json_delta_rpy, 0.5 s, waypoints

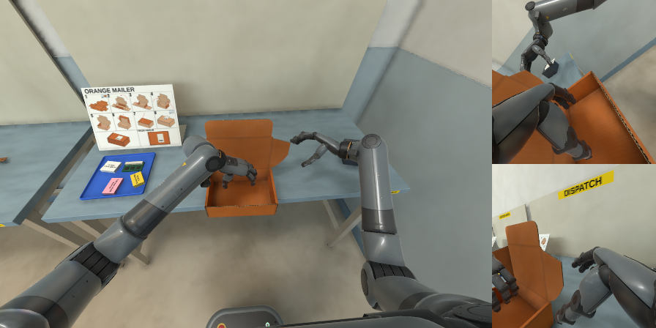R 609 -243 1027, 7 76 -65, 92 21 34, 85, tips 17 -4 123, 28 97 125, 6 98 124, -17 97 121. L 530 -8 958, 10 -2 -99, -14 99 -3, 83, tips 17 3 123, 28 -96 125, 6 -96 125, -17 -97 121. Base. Camera 130 -6 1495, 68 -5 -73, -7 -100 0

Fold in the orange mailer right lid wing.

{"right": {"position": {"x": 17.4, "y": 3.1, "z": 1.3}, "rotation": {"roll": 3.0, "pitch": -0.6, "yaw": -2.0}, "grip": 0.88, "thumb": {"thumb_x": 0.2, "thumb_y": -0.2, "thumb_z": 0.3}, "index": {"index_x": -0.1, "index_y": 0.0, "index_z": 0.0}, "ring": {"ring_x": 0.1, "ring_y": 0.2, "ring_z": 0.0}}, "left": {"position": {"x": 26.8, "y": -39.1, "z": -66.6}, "rotation": {"roll": 1.2, "pitch": -2.6, "yaw": -6.3}, "grip": 0.87, "thumb": {"thumb_x": -0.1, "thumb_y": 0.0, "thumb_z": 0.0}, "index": {"index_x": -0.5, "index_y": -0.2, "index_z": 0.0}, "middle": {"middle_x": 0.0, "middle_y": -0.2, "middle_z": 0.0}, "ring": {"ring_x": -0.5, "ring_y": -0.1, "ring_z": 0.0}}}
